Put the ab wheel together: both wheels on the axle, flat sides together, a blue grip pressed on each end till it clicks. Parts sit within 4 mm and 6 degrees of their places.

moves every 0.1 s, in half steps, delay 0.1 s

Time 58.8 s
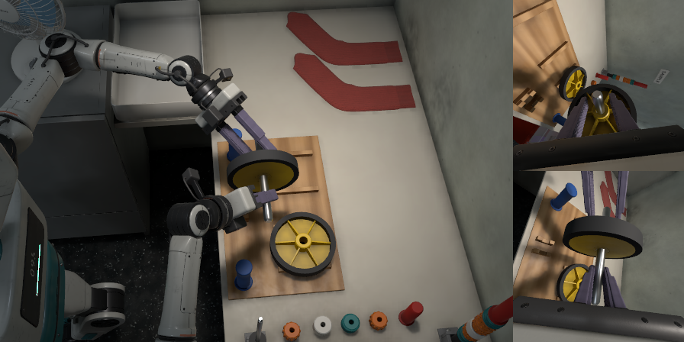C560 R515769394558564550571430508018e466747288 L513769418569540440554416506048e393750474

L500500500500500500460
L500500500500500500476
hold
hold
hold
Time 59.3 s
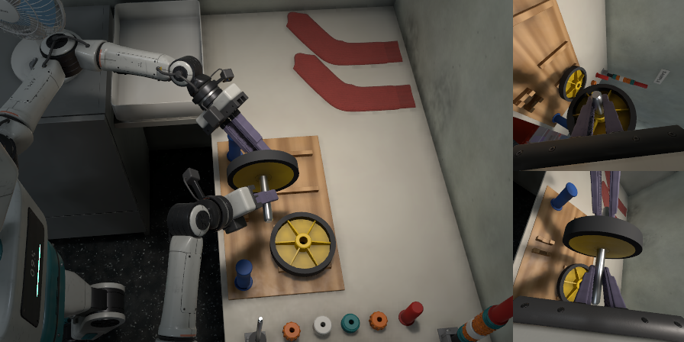C560 R515770394558564550571430508018e466747288 L513769417569540440554416506018e393750474

hold
R500496500502500500526
hold
L498500500
hold
hold
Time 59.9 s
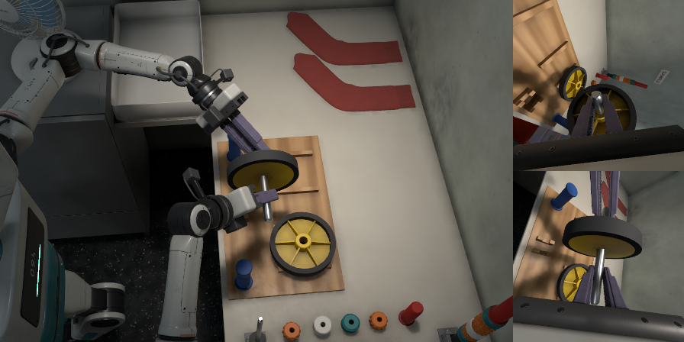C560 R515769394558564551571430508030e466747289 L513770417569541440555416506018e393750474

hold
R495498495
R486488489 L500494500
R476478472
R466470449
